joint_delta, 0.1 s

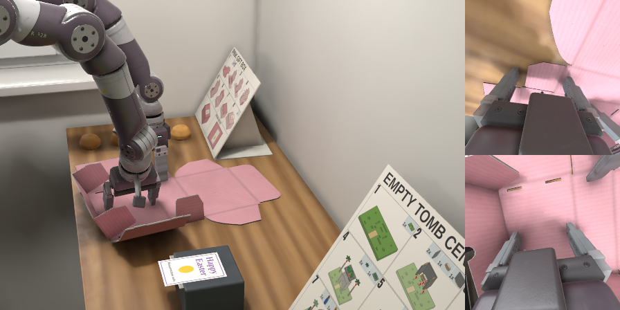R joints -14 51 48 65 66 28 -142, 429 -2 869, -3 43 -90, 100 7 0, 94. L joints -4 70 13 69 5 26 7, 526 148 864, 1 -4 -100, 14 -99 4, 94. Torso joints 853. Base. Camera 174 -1297 1673, 32 83 -46, 93 -36 1

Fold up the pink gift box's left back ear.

R497506518480527488473500 L498502500498506501496501 T499
